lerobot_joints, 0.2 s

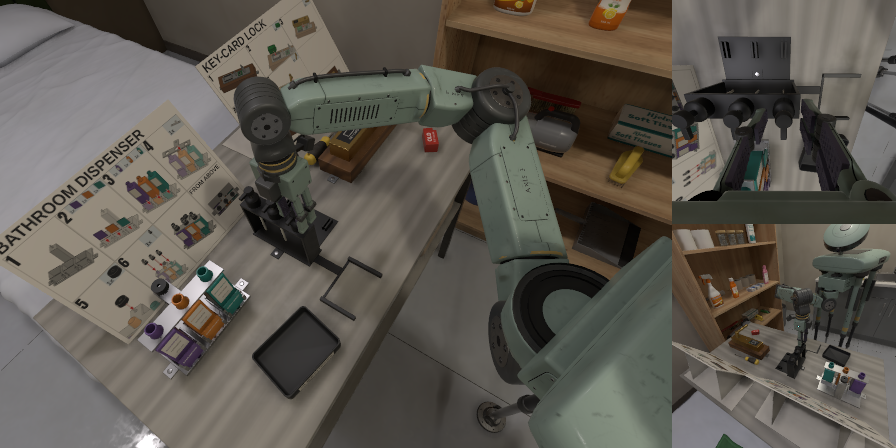R joints 40 107 -72 105 112 -102 -39, 657 128 941, 0 0 -100, -94 -33 0, 42. Torso joints 565. Base. Camera 258 271 1509, 48 -28 -83, -61 -79 -9
{"j1.pos": 39.5, "j2.pos": 107.0, "j3.pos": -72.1, "j4.pos": 105.1, "j5.pos": 111.8, "j6.pos": -102.1, "j7.pos": -38.7, "grip.pos": 35, "t1.pos": 565.0, "forward.pos": 0.0, "left.pos": 0.0, "turn_left.pos": 0.0}

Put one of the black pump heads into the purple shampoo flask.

{"j1.pos": 40.0, "j2.pos": 106.0, "j3.pos": -73.9, "j4.pos": 106.7, "j5.pos": 110.5, "j6.pos": -100.2, "j7.pos": -38.4, "grip.pos": 35, "t1.pos": 567.4, "forward.pos": 0.0, "left.pos": -0.2, "turn_left.pos": 0.0}
